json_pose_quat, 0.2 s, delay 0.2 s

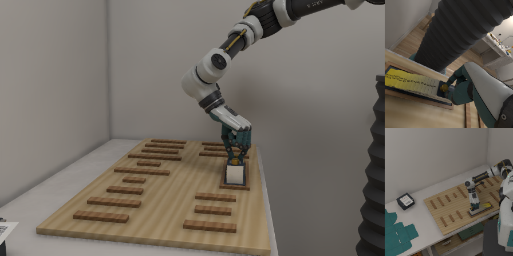R 207 -448 86, 0 2 -100, -39 92 2, 0, tips 9 37 123, 17 59 125, 7 45 70, -10 40 63, -22 41 56. Base. Camera 970 72 341, -73 -65 -20, -67 74 2
{"arm": {"position": [0.207, -0.448, 0.086], "rotation": [0.001, -0.196, 0.980, 0.010], "gripper": 0.000, "thumb": [0.009, 0.037, 0.123], "index": [0.017, 0.059, 0.125], "middle": [0.007, 0.045, 0.070], "ring": [-0.010, 0.040, 0.063], "little": [-0.022, 0.041, 0.056]}, "base": [0.000, 0.000, 0.000]}

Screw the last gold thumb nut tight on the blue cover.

{"arm": {"position": [0.205, -0.450, 0.085], "rotation": [-0.001, -0.196, 0.981, 0.009], "gripper": 0.012, "thumb": [0.015, 0.028, 0.125], "index": [0.015, 0.066, 0.125], "middle": [0.007, 0.045, 0.069]}, "base": [0.000, 0.000, -0.001]}
